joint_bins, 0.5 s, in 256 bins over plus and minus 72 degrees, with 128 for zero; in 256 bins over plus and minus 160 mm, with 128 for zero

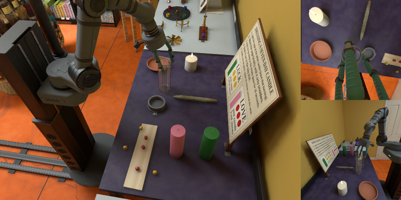R joints 23 -70 14 114 -22 42 -10, 496 201 190, 27 12 -96, 79 -60 15, 70. Torso joints 804. Base. Camera 615 -659 914, -15 64 -76, 98 18 -5

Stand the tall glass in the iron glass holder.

132 130 113 131 124 144 130 102 128 128 128 128
